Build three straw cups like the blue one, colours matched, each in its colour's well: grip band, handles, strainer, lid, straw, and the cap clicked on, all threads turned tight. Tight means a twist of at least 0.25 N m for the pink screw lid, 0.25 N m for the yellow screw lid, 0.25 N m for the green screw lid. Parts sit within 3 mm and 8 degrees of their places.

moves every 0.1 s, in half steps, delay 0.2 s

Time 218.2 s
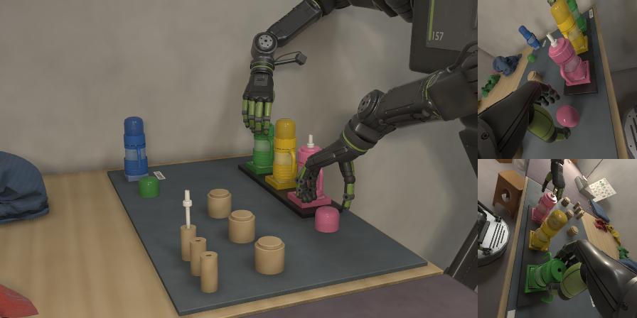C517 R516584609500600501478501402047t515516624i521577626m503578625r488569622l473571609e573495665 L543600517500600500578500437062t515492624i521415626m504415626r487414622l472412609e586525433

R501502501501538501500e498472496
R501502501501538501500
R503502500501536501500
R504502498500530500500
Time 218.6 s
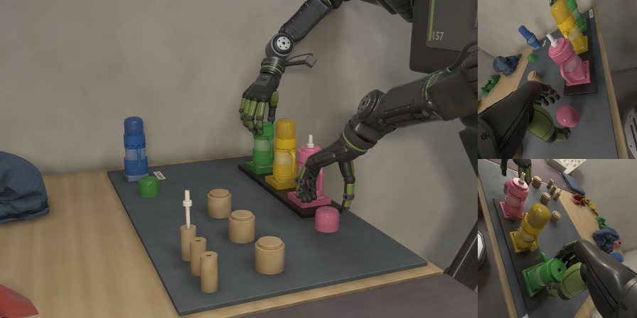C517 R516584609500600501445501416046t515516624i522577626m503578626r488569622l473571609e576489665 L543600518500600500578500437062t515492624i521415626m504415626r487414622l472412609e586525434

R503502500500526500500
R504502501500526500500
R504502501500532500500
R503502500500538500500
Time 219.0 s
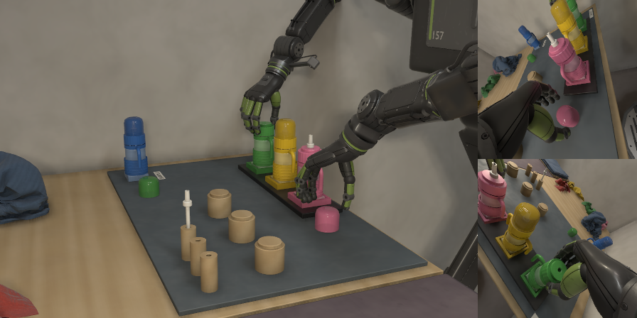C517 R516584609500600501427500432046t515516624i522577626m503578626r488569622l473571609e575485664 L543600518500600500578500437062t515492624i521415626m504415626r487414622l472412609e586525434

R501502501501540501500t503538488
R501502501501540501500
R500502500501540501500
R500502500501540501500
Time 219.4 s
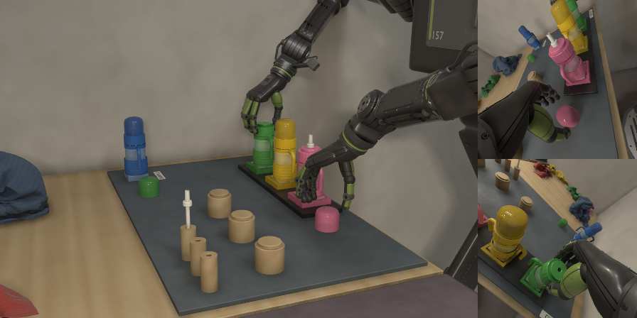C517 R516584609500600500412500453046t515517624i522577626m503578626r488569622l473571609e579490666 L543600518500600500578500437062t515492624i521415626m504415626r487414622l472412609e586525434

R501502501501540501500
R500502503501540501500
R500502503500540500500m501483495r500495498
R502502504500536500500
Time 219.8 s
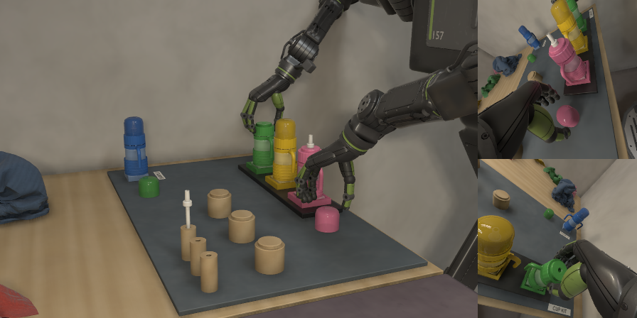C517 R516584609500600500402500481046t512517624i522577626m503578626r488570622l473571609e578494666 L543600518500600500578500437062t515492624i521415626m504415626r487414622l472412609e586525434

R502502504503526500500t511539488r500494498
R503498500500490500500
Rt515539488i497478495
hold
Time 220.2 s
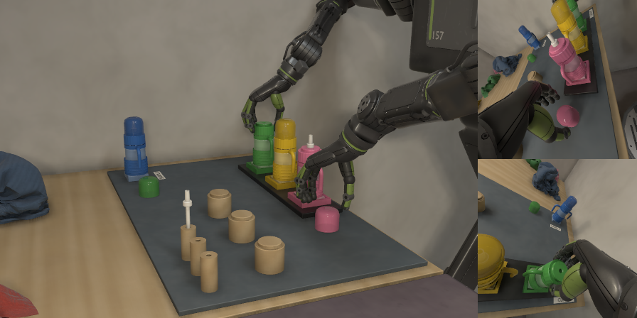C517 R515584609500600500400500504046t507516624i523576625m504578626r487570622l473571609e574497665 L543600517500600500578500437062t515492624i521415626m504415626r487414622l472412609e586525434

Rr501498500
hold
Rt507523496i499487498m500490498r500499500 L501506499t500494500i500504500m500505500r500505500l500505500
R501496501t501502500i500499500m500499500r500499500 L501520499
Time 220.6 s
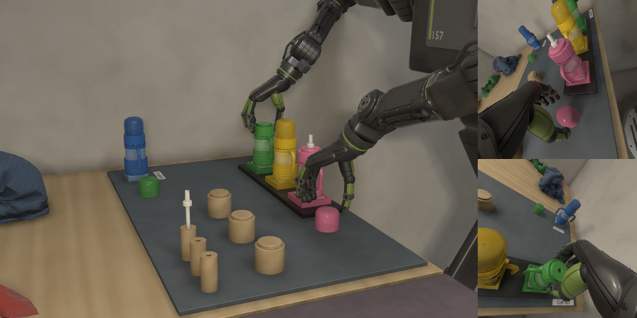C517 R515584609500600499400500495046t511516624i522576626m504578626r487568621l473571609e576495666 L543600518500600500578500437062t515492624i521415626m504415626r487414622l472412609e586525434

R501494501t500498500i500502500m500502500r500502500l500502500 L503532500i500504500m500505500r500505500l500505500
Rt500497500i500504500m500504500r500504500l500505500 L503536500501500499500t500496500i500505500m500505500r500505500l500505500
R503486497t501491500i499509500m500509500r500510500l500514500 L501530499t500496500i500505500m500506500r500505500l500505500
R503470497t503490499i499512499m500510499r500516500l501513500 L501516499t500496500i500505500m500506500r500505500l500505500
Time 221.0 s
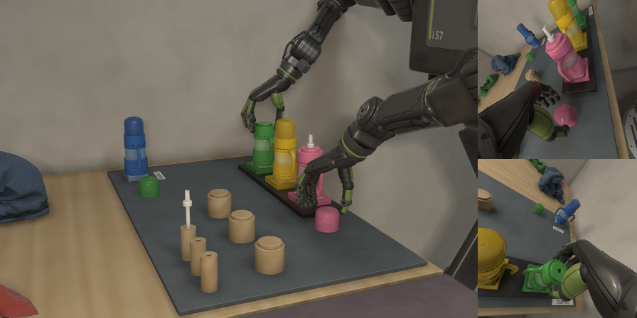C517 R515584609500600499400500496051t511513624i523578626m504580626r487570622l473572609e576495666 L543605518500600500578500437052t515486624i521419626m504420626r487419622l472418609e586529435

R504458498t503494500i499506500m500504500 L503506500t500496500i500506500m500506500r500505500l500505500
R504454498t503500500i499501500r500508500 Lt500501500i500506500m500500499r500505500l500505500
R504464498i499498500m500498500l500502500 Lt501487498i499506499m500503499r500505500l500505500
R501482499l499503500 Lt502471493i499512497m500507498
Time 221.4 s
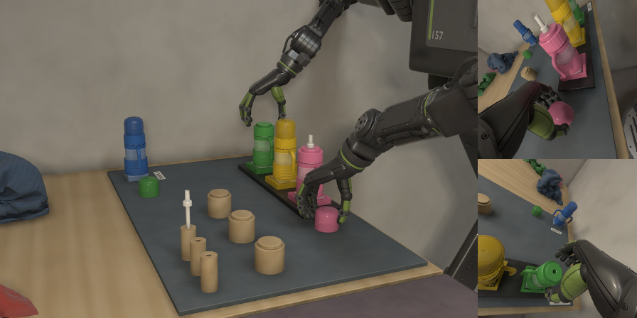C517 R515578609500600499400500496069t513505624i522589625m504589625r487584622l473586609e578493666 L543609518500600500578500437044t515484624i521424626m504426626r487425622l472424609e587530435

Ri500499500 L501500499t504459487i499519495m500511497
Lt504462488i499521495
Lt504463487i499524494m501515496r500503500l500502500
R500492492t500512500i500490500m500489500r500490500l500491500 Lt503464487
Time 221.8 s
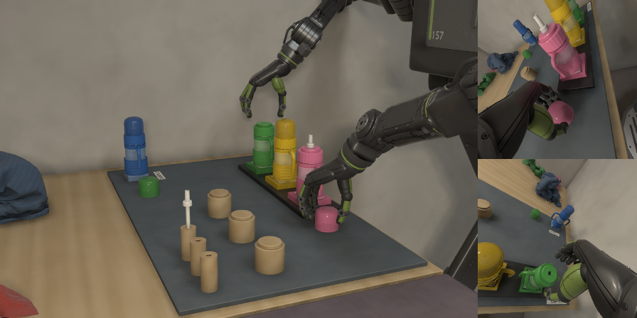C517 R515574609500600499400500496066t515506624i521587626m504587625r487587622l472589609e580491667 L543609518500600500578500437039t515480624i521425626m504426625r487430622l472429609e587530435

R496484475500496500500t500513500i500489500m500488500r500488500l500490500
R489480452500490500500t500512500i500489500m500488500r500488500l500491499
R479480428500486500500t500510500r500494500l500491499
R474484409501484501500t500502500i500494500m500495500r500494500l500495500
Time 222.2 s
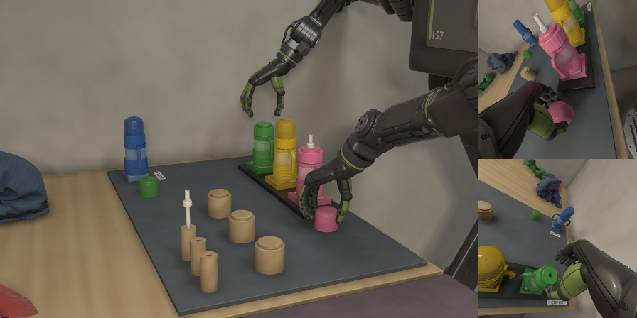C517 R514572605500600499400500494045t515517624i521577626m504576625r487577622l472580609e577494666 L543609518500600500578500437039t515479624i521425626m504426625r488433622l472431609e587530435

R470486401501480501500t500502500i500495500m500496500l500495500
R472488400500478500500i500498500m500499500 L503490500
R472492400500478500500t501512498i500494499m500497499 L503472500
R472492400500476500500t500502500i500498500m500499500 L502448504
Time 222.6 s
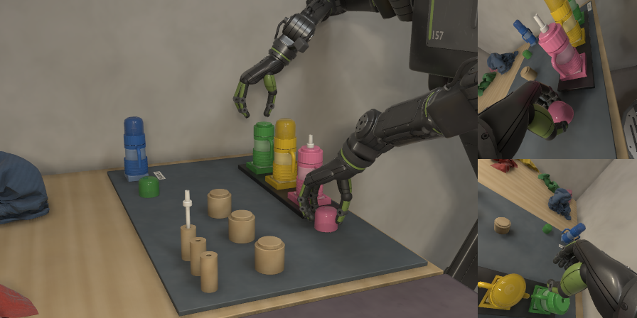C517 R509569588500600500401500483034t515522624i521571626m504570625r487570622l472573609e565503661 L543609518500600500578500437039t515479624i521425626m504426625r488433622l472431609e587530435

R472492400500476500500t501508498i500494498m500497499e427538435 L499424510
R472494400501476501500t500496501i500502500m500501500e429530429 L498410520
R472496400501474501500 L499406528
R472498400499472501500 L498406536
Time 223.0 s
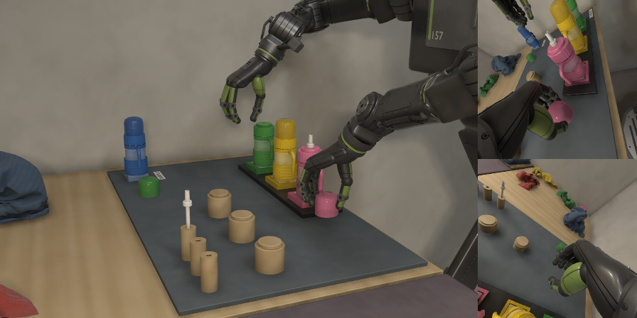C517 R502568566501600500406501466025t515528623i521566625m504568625r487569622l472571609e548514649 L543599519500600500578500437039t515479624i521425626m504426626r488433622l472431609e585524434

R470498401499474501500 L495408541
R470498401499474501500 L494412548
R472500400500474500500 L493416553
R472502400500474500500e461504412 L493422556
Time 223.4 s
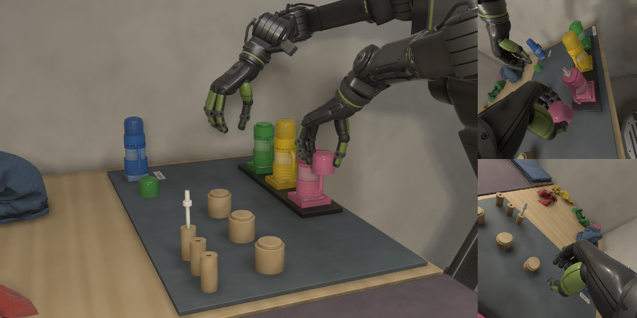C517 R495568545500600500415501448029t515525624i521569625m504569625r487569622l472571609e535520632 L541579526500600500578500437039t515479624i521425626m504426626r488433622l472431609e578513437

R472502400499474501500 L491430561
R472502402500476503500 L491450561
R472506402500476503500 L492478554
R472508402499478501500 L495512541
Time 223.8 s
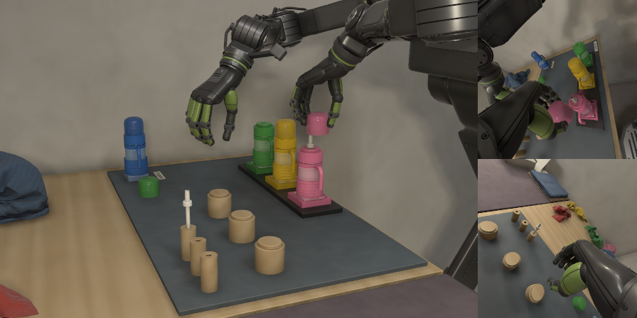C517 R488569522501600501427501431030t515525624i521569625m504569625r487569622l472571609e526521613 L539562539500600500578500437039t515479624i521425626m504426626r488433622l472431609e570503448

R470512401499480501500 L497544524
R472516402499480501500 L499556510
R475522408499482501500 L503550503
R479528428499486501500 L504534498
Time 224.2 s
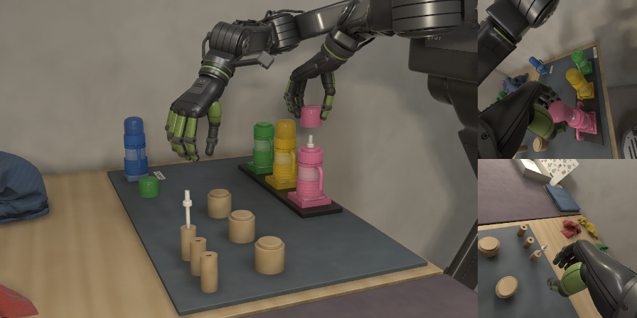C517 R481572501500600501440501420030t515525624i521569625m504569625r487569622l472571609e523522591 L537564549501600500578500437039t515479624i521425626m504426626r488433622l472431609e565504457

R486530455499490501500 L503514500
R493524478 Lt502464487i499524493
R500512494
R501502501
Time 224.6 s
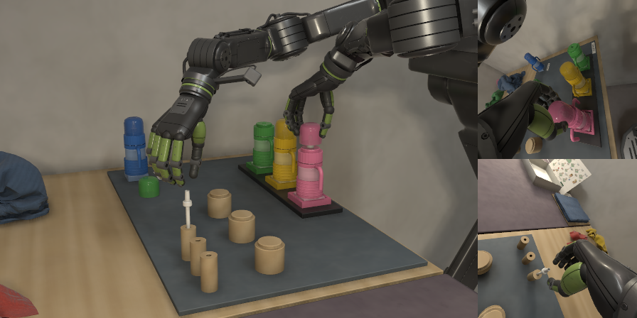C517 R476578484500600501450501413030t515525624i521569625m504569625r487569622l472571609e525523571 L537572549500600500578500437040t515480624i521425626m504425626r488433622l472431609e565510458

R500498503501500501500
R501498501
hold
L501500499
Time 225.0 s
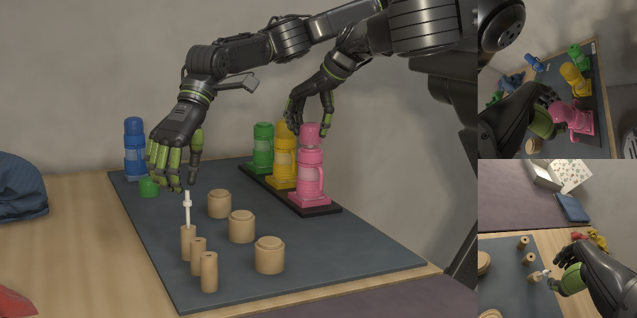C517 R475580484500600501450501413030t515525624i521569625m504569625r487569622l472571609e526524569 L537572549500600500578500437040t514480624i521425626m504425626r488433622l472431609e565510458

L503502500497500500500
L503506500
L503510500
L503514500
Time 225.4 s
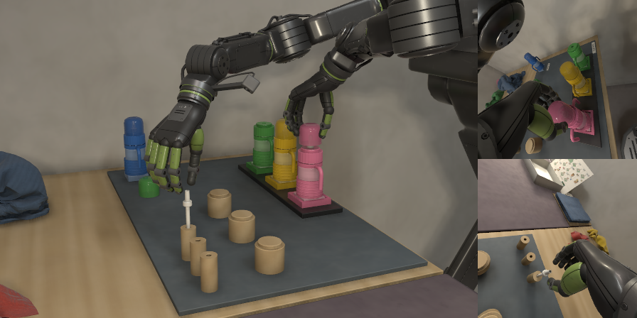C517 R475580484500600501450501413030t515525624i521569625m504569625r487569622l472571609e526524569 L537572549500600500578500437040t514480624i521425626m504425626r488433622l472431609e565510458

L503512500
L503512500
L503514500m500516494
L503516500
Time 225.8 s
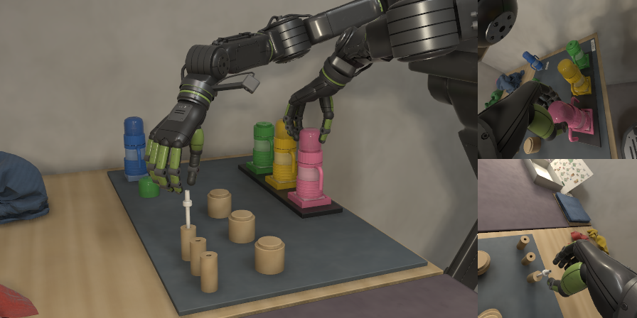C517 R475580484500600501450501413030t515525624i521569625m504569625r487569622l472571609e526524569 L537575549500600499578499437040t514480624i521425626m504425626r488433622l472431609e565511458

L503522497
L503528497
L501532496t505461486i499522494m501513497
L501532496
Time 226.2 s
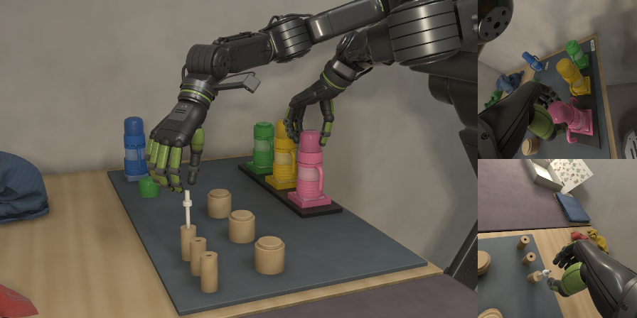C517 R476579484500600501450501413030t515525624i521569625m504569625r487569622l472571609e526524569 L537576549499600500578501437040t514481624i521426625m503427625r488433622l472431609e566513459

hold
L503520494
L503504494
L503496497
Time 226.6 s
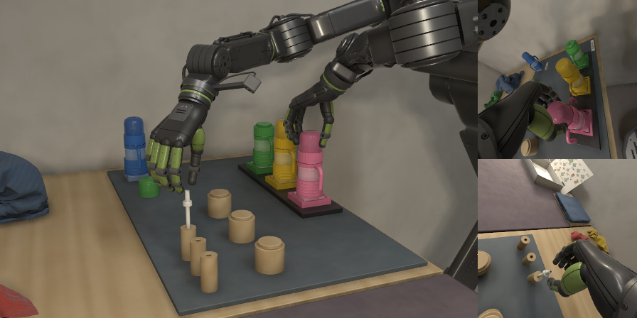C517 R476579484500600501450501413030t515525624i521569625m504569625r487569622l472571609e526524569 L537577549499600500578501437040t514482624i521426625m503427624r488433622l472431609e566513459

hold
hold
hold
R510498498497498500500t500505500i500496500m500496500r500494500l500495500 L504498498t502477495i499513498m501508498
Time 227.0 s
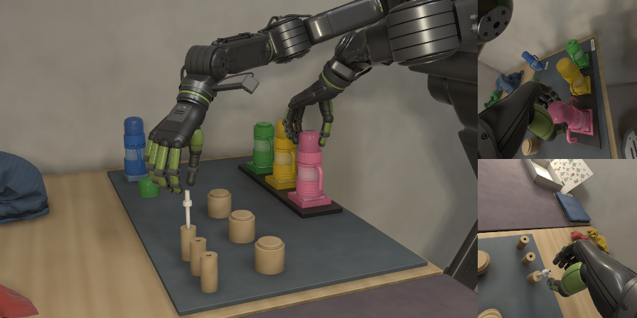C517 R475580484500600501450501413030t515525624i521569625m504569625r487569622l472571609e526524569 L537576549500600500578500437040t514481624i521426625m503426625r488433622l472431609e566513458

R515504498 L503496497t500498500i500501500m500501500
R514516496t500505500i500496500m500496500r500494500l500495500 L501494499t500502500i500498500m500498500r500498500l500498500
R511526497500498500500t500504500i500496500m500496500r500494500l500495500 L503490500t500503500i500496500m500496500r500495500l500495500
R508532497t500504500i500496500m500496500r500494500l500495500 L503474500t500509499i500491500m500491500r500488500l500486500
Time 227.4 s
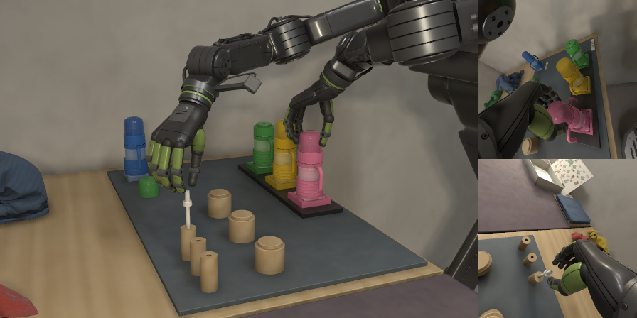C517 R476580483500600500451500413023t515528624i521566625m504566625r487565622l472568609e526525570 L537576549500600500578500437042t514482624i521425625m503426625r488433622l472431609e566512458

R506530500t499504500i500495500m500496500r500494500l500495500 L503458500t501510500i500489500m501490500r500487500l500485500
R504516501t499504500i500495500m500496500r500494500l500495500 L503450500t501506500i500495500m501495500r500489500
Rt500504500i500495500m500496500r500494500l500495500 L503452500t501501501i500501500
Rt501500500i500495500m500498500r500495499l500495500 L503470500t500498500r500497500l501499500
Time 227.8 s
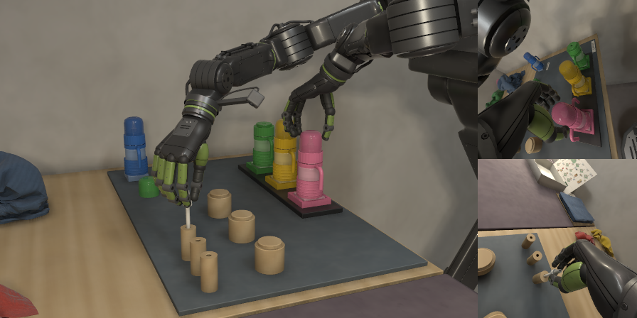C517 R478587483500600500452500412012t515533624i521560625m504561625r487557622l472561609e528528569 L537570549500600499578499437062t515492624i521414626m503416625r487420622l472415609e565507458

R501498501t500503499i500499500m501500500r500500499l500497500 Lt500498500
Rt500508497i500498498m500499499
Rt501512497i500497498m500498499
Rt501509497
